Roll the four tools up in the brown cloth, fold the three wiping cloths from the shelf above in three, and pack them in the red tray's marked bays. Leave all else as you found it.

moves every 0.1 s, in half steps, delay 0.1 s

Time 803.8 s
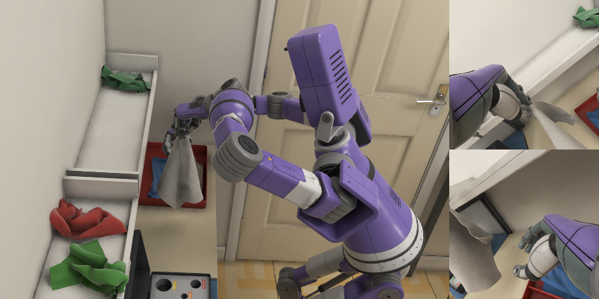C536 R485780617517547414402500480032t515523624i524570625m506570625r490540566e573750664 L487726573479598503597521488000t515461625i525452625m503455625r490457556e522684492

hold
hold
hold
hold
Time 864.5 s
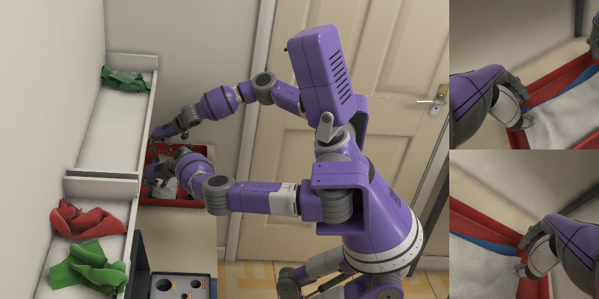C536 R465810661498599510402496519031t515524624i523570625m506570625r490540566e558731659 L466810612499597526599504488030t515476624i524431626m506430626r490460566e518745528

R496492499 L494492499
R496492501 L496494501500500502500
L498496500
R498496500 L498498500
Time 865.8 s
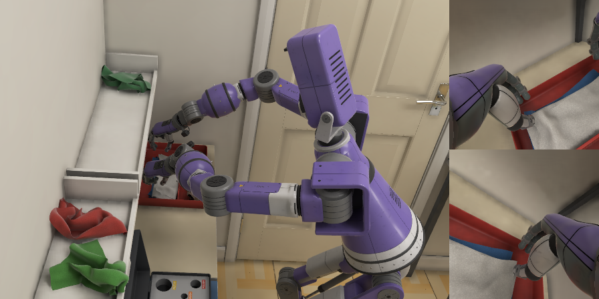C536 R466805661496599510402494519031t515524624i523570625m506570625r490540566e560728661 L466805611498596527599506488030t515476624i524431626m506430626r490460566e516743525

R525454498500502506500 L530452481506502501500
R525452498 L530452481506504500500
R525454500501502504500 L528454480506504500500
R523448498 L526452478506504500500e489474454
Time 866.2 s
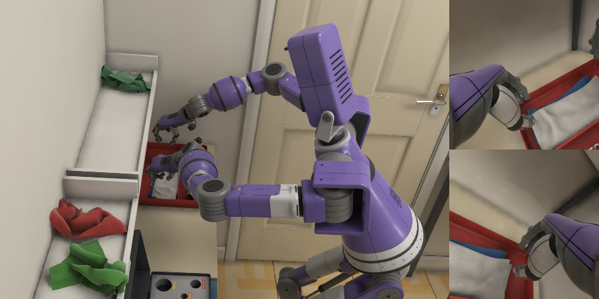C536 R471796661493599511402491520031t515524624i523569625m506570625r490540566e566723666 L472796607497595531599507487030t515476624i524431626m506430626r490460566e514739515

R525452498501502504500 L527454474506504500500
R521450499499502504500 L522456469508502500500
R519448499501502504500 L519456466509502498500
R517448498501500504500e524476510 L514462460509502498500
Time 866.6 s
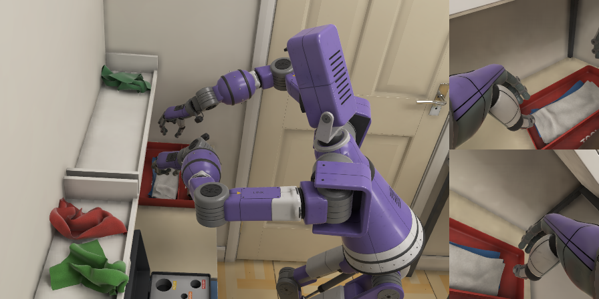C536 R475786660489599512403487521031t515524624i523569625m506570625r490540566e574720670 L477786602497593536598509485030t515476624i524431626m506430626r490460566e512735506

R513448499501502504500e524476510 L513464458509504498500
R509448498499502504500 L511466455511504499500
R507450498499502504500 L511468455509504496500e508488438
R502442499 L509460457511504499500e511480441
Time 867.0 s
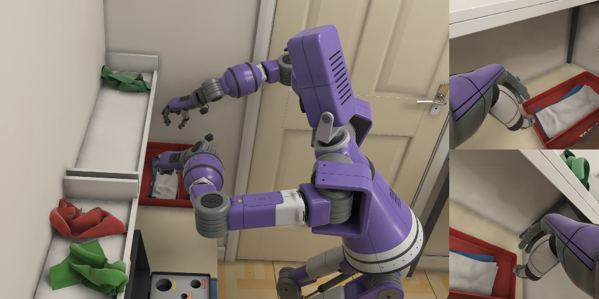C536 R478776660486598512404484522031t515524624i523569625m506570625r490540566e578716672 L480779594499591543598509484030t515476624i524431626m506430626r490460566e512733493

R502444499501502504500 L511466455509504498500e513482439
R502448499501502504500 L511470455509502496500
R502444499500502506500 L511466455509502496500
R502446499 L511464455511504497500
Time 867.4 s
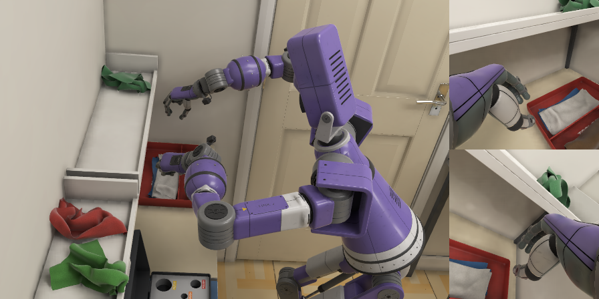C536 R478764660483598513405480523031t515524624i523569625m506570625r490540566e581713672 L482771585501587549598509482030t515476624i524431626m506430626r490460566e515730481

R502446499501502504500 L511466457511504499500
R502448499501502504500 L509466457509502498500
R502444499500502506500 L509466455509502498500
R502444499 L511464455511504497500
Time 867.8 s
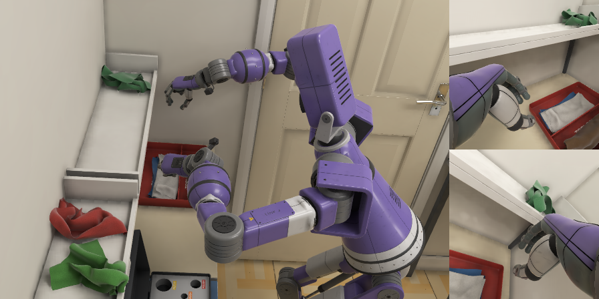C536 R479753659480597513406477525031t515524624i523569625m506570625r490540566e583710673 L485764576503584555598509481030t515476624i524431626m506430626r490460566e519728470

R502446499499502504500 L511466455511504497500e531482450
R500448498499502504500 L511466455509504498500
R502446500501502504500e505478497 L511466455509502498500
R500446498501502504500 L511466457511502499500
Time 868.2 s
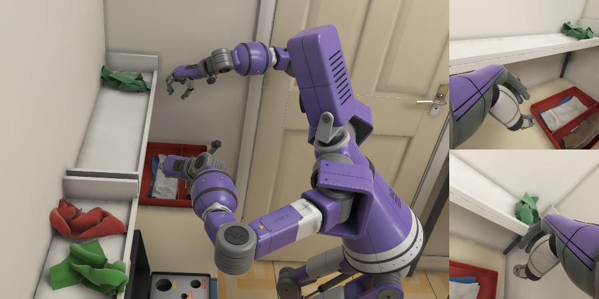C536 R479742659477596513407474526031t515524624i523569625m506570625r490540566e584708673 L487757567506579561597508479030t515476624i524431626m506430626r490460566e526725459

R500444500500502506500 L509466455511504499500
R494448499 L509466455511504497500
R487450501500500506500 L511466457509504496500
R476458504500500506500 L509472463509502498500
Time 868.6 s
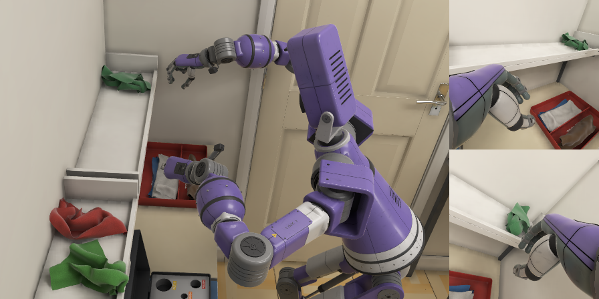C536 R479730659474596514408471527031t515524624i523569625m506570625r490540566e584704672 L489749558508575566597509478030t515476624i524431626m506430626r490460566e534723449

R465470508499500506500 L508478469506502500500
R454480509499500506500 L504482476504502499500
R448490509499500506500 L502486484504502499500
R448494509499500506500e464488480 L502494492
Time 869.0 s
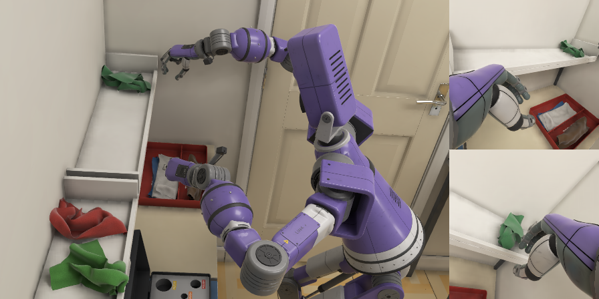C536 R472723660470594513409467527031t515524624i523569625m506570625r490540566e579702669 L491744551510571570597509477030t515476624i524431626m506430626r490460566e541722444

R448498511
R448496511500500506500 L500500500
R448500509499498506500
R454498509
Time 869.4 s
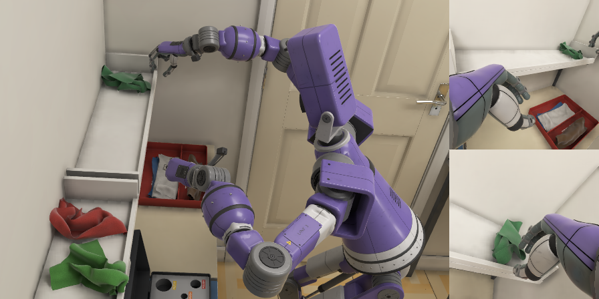C536 R461722662467594512410465527031t515524624i523569625m506570625r490540566e572700665 L491743550510570570597509477030t515476624i524431626m506430626r490460566e542721443

R463498509499500504500
R472498505
R481498503
R489498503501500502500
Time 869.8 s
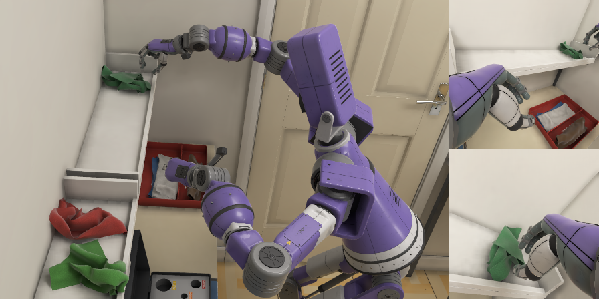C536 R453722664465593511411463527031t515524624i523569625m506570625r490540566e565701661 L491743550510570570597509477030t515476624i524431626m506430626r490460566e542721443

hold
hold
hold
R500502502500498500500t500503500i500498500m500497500
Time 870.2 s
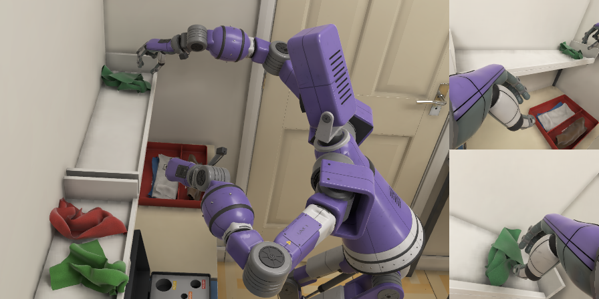C536 R451722664464593511411462526031t515524624i523569625m506570625r490540566e564701661 L491743550510570570597509477030t515476624i524431626m506430626r490460566e542721443

R498504501t500505500i500496500m500495500
R495508503500496500500i500496500m500495500
R493510504500494500500t499500500i501500500m500499500
R490510506500492500500t500505499i500498499m500498499r500500499
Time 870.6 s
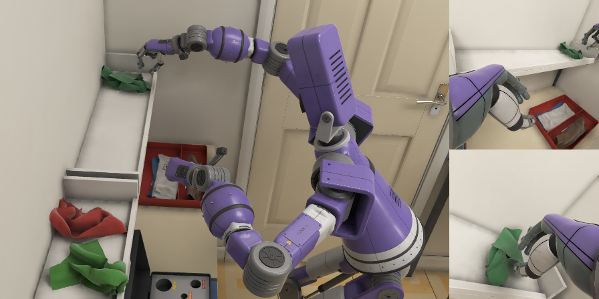C536 R451723665464593511411462524022t515528624i523566625m506565625r490540566e564702661 L491743550510570570597509477030t515476624i524431626m506430626r490460566e542721443

R490510506500492500500t500501500i500498500m500499500r500500501
R490510506498492500500t500504499m500498499r499500500
R490512506498494500500t501508498i499496500m500495499r500500498
R490512506500492500500t500500501i500499500m500500501r500499500
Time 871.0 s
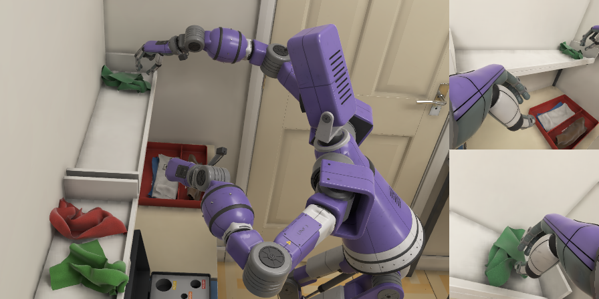C536 R449725666463593508409463520018t515531624i524564625m506563625r490540566e562704660 L491743550510570570597509477030t515476624i524431626m506430626r490460566e542721443

R490514506500492500500t500501500i500499500m500499500r501500500
R490514506500494500500t499495501i501501500m500503501
R491516504500494500500
R493522504r500500501
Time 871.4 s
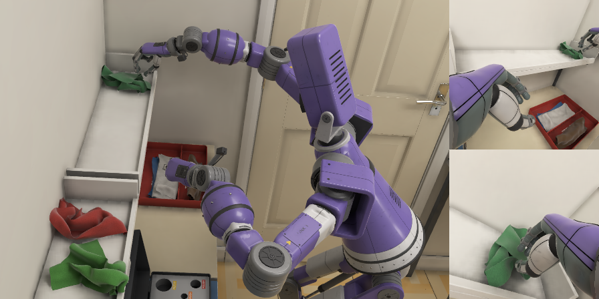C536 R447728667463593506409463515016t515532624i524563625m506563625r491540565e560706659 L491743550510570570597509477030t515476624i524431626m506430626r490460566e542721443

R493524502500496500500
R495520503
R496518501
R498514501
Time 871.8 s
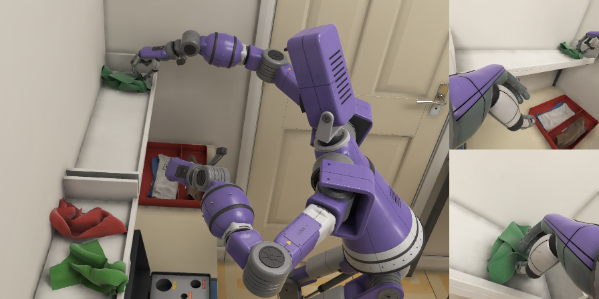C536 R445732668463593505408463513019t515530624i524563625m506564625r490540566e559708659 L491743550510570570597509477030t515476624i524431626m506430626r490460566e542721443

R498510501500498500500
hold
R500502500
hold
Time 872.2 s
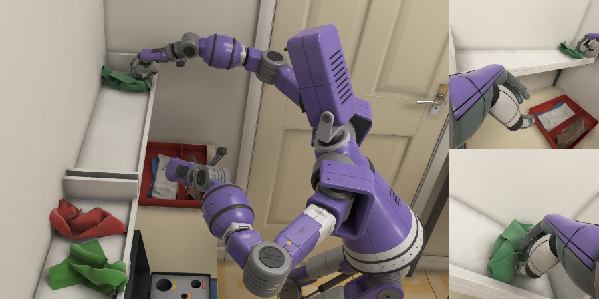C536 R445734668463593505408463512019t515530624i524563625m506564625r490540566e559709659 L491743550510570570597509477030t515476624i524431626m506430626r490460566e542721443

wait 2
R500504500t500502500i500498500m500497500
R498506500t500504500i500496500m500495500
Rm500495500
Rt500504500i500496500m500495500
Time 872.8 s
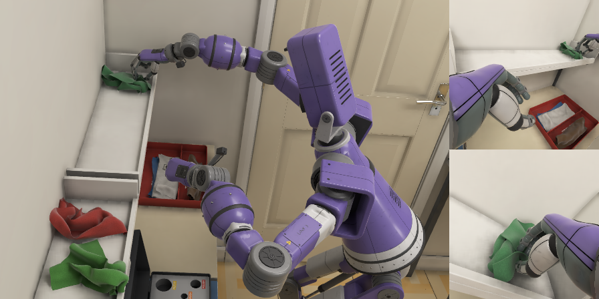C536 R445735668463593505408463512014t515532624i524561625m506561625r490540566e559709659 L491743550510570570597509477030t515476624i524431626m506430626r490460566e542721443

Rt500503500i500496500m500495500
Rt500503500i500496500m500495500
Rt500503500i500496500m500495500
Rt500504500i500496500m500494500
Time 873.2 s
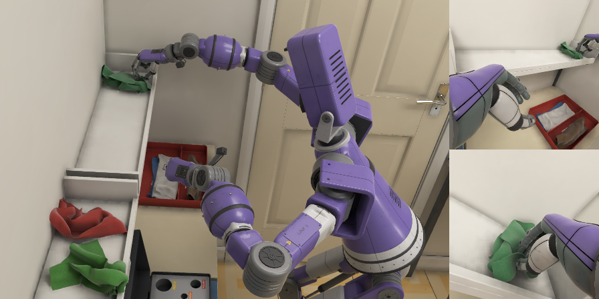C536 R445735668463593505408463512005t515536624i524556625m506555626r490540566e559710659 L491743550510570570597509477030t515476624i524431626m506430626r490460566e542721443

Ri500496500m500494499
Rt500504500i499495500m500494499
Rt500505500i499495500m500495499
Rt500506500i499494499
